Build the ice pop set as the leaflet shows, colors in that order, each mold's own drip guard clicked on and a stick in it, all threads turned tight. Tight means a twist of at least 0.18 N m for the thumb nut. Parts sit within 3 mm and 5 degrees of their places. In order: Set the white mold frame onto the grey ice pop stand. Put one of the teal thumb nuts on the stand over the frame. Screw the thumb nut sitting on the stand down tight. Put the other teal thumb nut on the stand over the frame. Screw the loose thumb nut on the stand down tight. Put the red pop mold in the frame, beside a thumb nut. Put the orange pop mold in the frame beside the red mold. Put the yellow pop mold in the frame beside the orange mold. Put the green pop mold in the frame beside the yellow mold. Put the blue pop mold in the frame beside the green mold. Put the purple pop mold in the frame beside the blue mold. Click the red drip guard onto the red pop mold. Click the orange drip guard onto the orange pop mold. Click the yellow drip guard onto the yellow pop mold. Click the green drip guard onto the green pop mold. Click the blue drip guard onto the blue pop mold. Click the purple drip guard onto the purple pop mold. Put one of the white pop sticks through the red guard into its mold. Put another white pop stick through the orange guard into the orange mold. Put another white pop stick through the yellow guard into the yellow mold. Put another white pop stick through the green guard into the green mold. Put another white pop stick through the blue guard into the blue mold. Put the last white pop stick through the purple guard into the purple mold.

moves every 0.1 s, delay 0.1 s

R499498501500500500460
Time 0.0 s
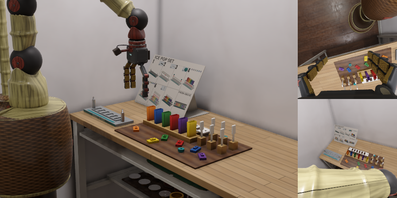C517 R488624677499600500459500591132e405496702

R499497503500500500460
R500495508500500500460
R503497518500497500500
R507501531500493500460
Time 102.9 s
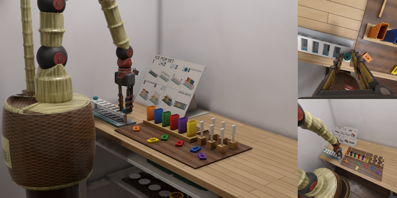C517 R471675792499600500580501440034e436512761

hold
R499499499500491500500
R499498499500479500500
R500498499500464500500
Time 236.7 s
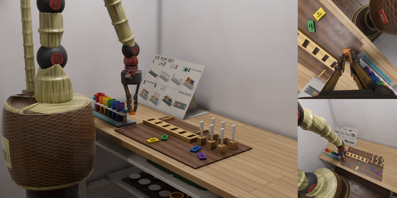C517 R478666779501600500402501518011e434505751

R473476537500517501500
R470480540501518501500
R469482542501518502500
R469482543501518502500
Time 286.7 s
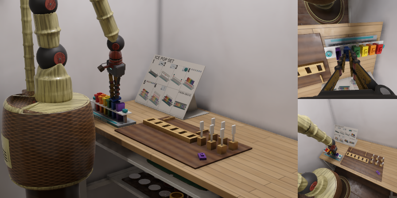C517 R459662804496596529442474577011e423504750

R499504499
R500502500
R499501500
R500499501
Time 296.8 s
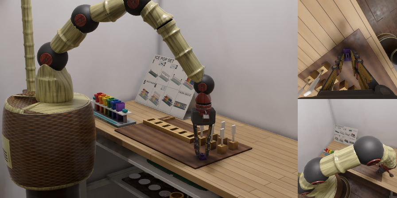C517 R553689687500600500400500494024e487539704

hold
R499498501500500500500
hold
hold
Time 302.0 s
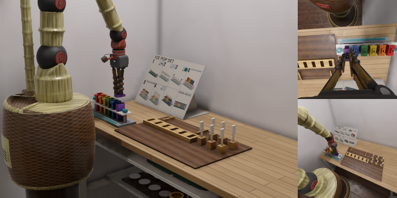C517 R464655801500600499440501580011e425499758

R500498497
hold
hold
hold
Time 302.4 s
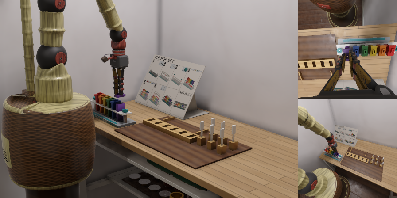C517 R464655800500600499440501580011e425499757

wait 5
R500501497503500501500
R500503494506501502500
R500506491511501502500
R501507490514500502500
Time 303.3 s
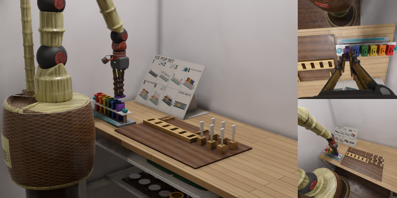C517 R464657799498600507441493581011e426499755

R501509491515500502500e512504490
R501509493515501502500e513506491
R501508496512501502500
R500507498508500501500
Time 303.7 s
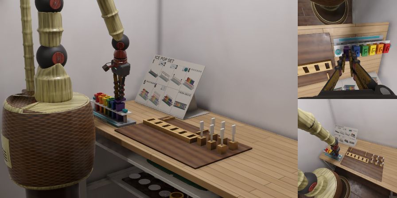C517 R465661796495596526442476578011e429501750

R500504500
R499504499
R500502499
R500501500
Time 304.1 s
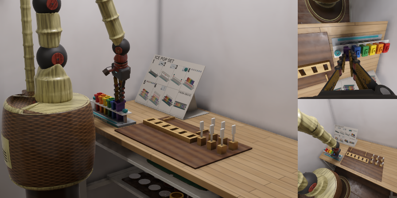C517 R465663797495596529442473577011e430503750

R500499502
R500499503
R500498503498500500500
R499499503495500499500
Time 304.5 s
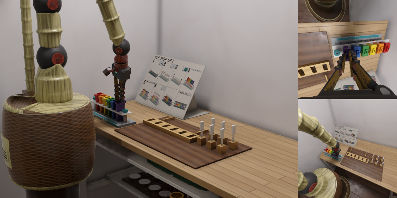C517 R465664798495596528442474577011e431503751

R498500503490500499500
R498501504486500498500
R499502505484500498500
R499502505485500498500
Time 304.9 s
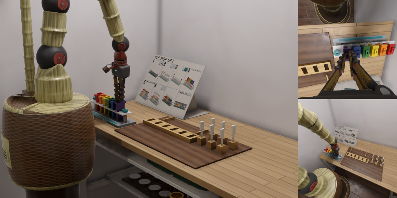C517 R465664800497599511442489580011e433501761

R499502501488500498500
R499501498493500498500
R499500496497500499500
hold
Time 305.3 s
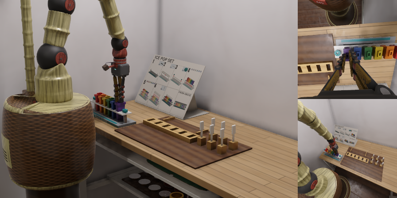C517 R465665800499600499441501581011e434502767

hold
hold
hold
R499499499
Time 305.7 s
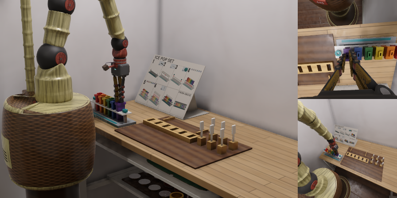C517 R465665800499600499441501581011e434502767

hold
R499499499
R499499499
hold
hold
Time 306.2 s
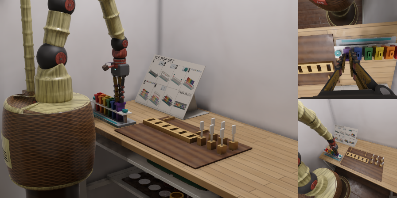C517 R465666801499600499441501581011e434502767

R499501498
R498504498
R498507497
R498509497
R498509497
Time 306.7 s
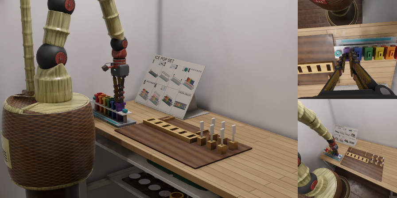C517 R465666801500600499441500581011e434502767

R497510497
hold
hold
R498507497
R498504497
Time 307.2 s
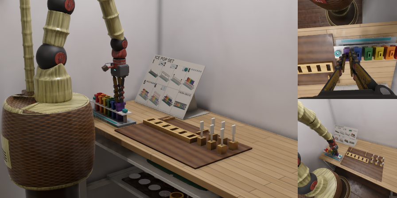C517 R465666801500600499441500581011e434502768

R499502497
R499500498
R499499498
hold
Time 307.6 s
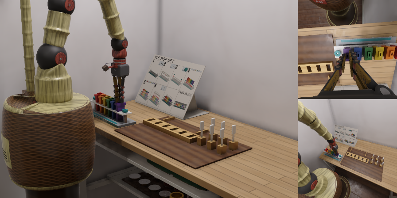C517 R465666801499600499441500581011e434502767

hold
R499499498500500500515
hold
hold
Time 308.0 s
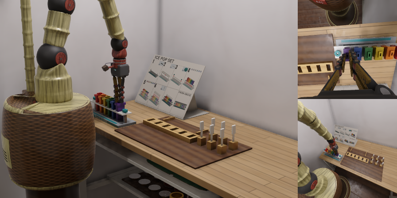C517 R465666801500600499441500581011e434502767

hold
hold
hold
hold
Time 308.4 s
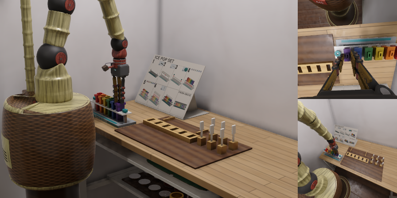C517 R465666801499600499441500581026e434502767

hold
R499496498
R500491498
R506484494500500500504
R516479485
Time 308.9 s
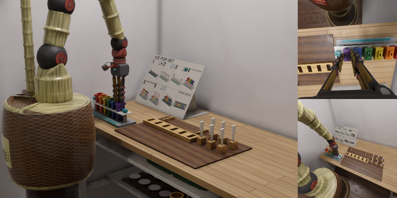C517 R465664800499600499441500581026e432501765

R527480475
R536485467
R542492463
R545496461
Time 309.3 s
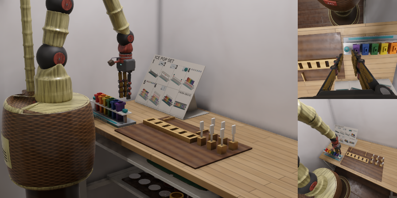C517 R476657790499600500441499581030e435498756

R547498461499499499500
R546499460
R546499459
R546499459
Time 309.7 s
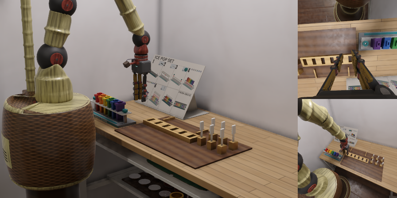C517 R495657775498600500441499580030e444501749

R547499459
R547499460499499499500
R546500459
R546500459
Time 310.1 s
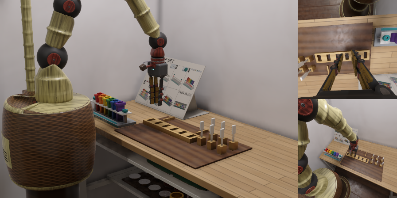C517 R514657759498600500440499580030e455504742

R546500459
R547499460499499498500
R546499461
R545500462
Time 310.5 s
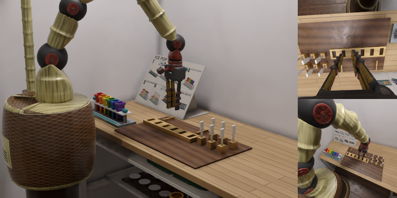C517 R533657743499600500439499579030e465510734

R542501464
R539502466
R533503472
R526505478
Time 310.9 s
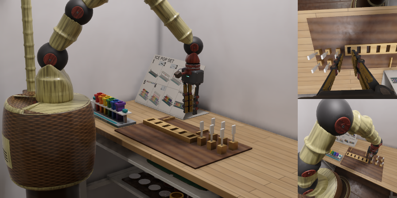C517 R550658728499600500439499579030e474518727

R517505485
R509505492500499499500
R503503497
R500501499
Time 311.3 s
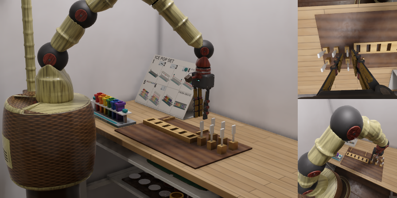C517 R557661723499600500439499579030e478521725

hold
hold
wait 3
R498498502
hold
